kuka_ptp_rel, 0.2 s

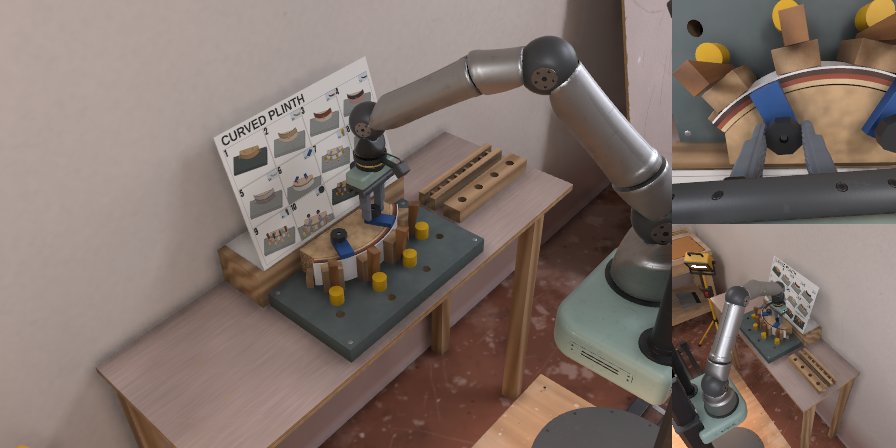R joints -29 34 -3 87 2 59 21, 549 262 976, 0 0 -100, -8 100 0, 32. Torso joints 505. Base. Camera -337 1166 1958, 58 -52 -63, -71 -70 -7

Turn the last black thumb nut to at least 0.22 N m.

PTP_REL {A1 -3.65, A2 0.19, A3 -5.30, A4 0.10, A5 3.46, A6 0.02, A7 21.98}
GRIP(0.0)
